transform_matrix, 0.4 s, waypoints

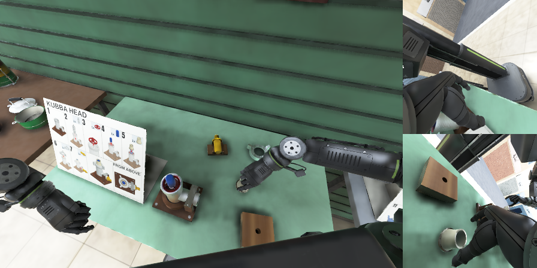R 324 -207 71, 25 16 -96, -54 84 0, 53, tips 12 -5 105, 12 84 105, 6 36 62, -8 34 55, -18 32 50. L 267 295 135, 17 -28 -95, 85 53 0, 41, tips 12 -3 104, 13 -75 105, 5 -37 62, -8 -34 55, -18 -33 50. Base. Head -8 52. Camera 127 -11 628, 61 -9 -79, -14 -99 0
right matrix: -0.807 -0.536 0.248 0.324 -0.511 0.844 0.162 -0.207 -0.296 0.003 -0.955 0.071; gripper: 0.053; thumb: 0.012 -0.005 0.105; index: 0.012 0.084 0.105; middle: 0.006 0.036 0.062; ring: -0.008 0.034 0.055; little: -0.018 0.032 0.050
left matrix: -0.507 0.845 0.169 0.267 0.799 0.534 -0.275 0.295 -0.323 -0.005 -0.946 0.135; gripper: 0.041; thumb: 0.012 -0.003 0.104; index: 0.013 -0.075 0.105; middle: 0.005 -0.037 0.062; ring: -0.008 -0.034 0.055; little: -0.018 -0.033 0.050
base: 0.000 0.000 0.000
head: -0.143 0.902

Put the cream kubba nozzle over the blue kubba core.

right matrix: -0.807 -0.536 0.249 0.325 -0.511 0.845 0.159 -0.206 -0.295 0.001 -0.955 0.064; gripper: 0.051; thumb: 0.012 -0.003 0.105; index: 0.012 0.081 0.105; little: -0.017 0.032 0.050
left matrix: -0.507 0.845 0.169 0.267 0.799 0.534 -0.275 0.296 -0.323 -0.004 -0.946 0.135; thumb: 0.013 -0.003 0.104
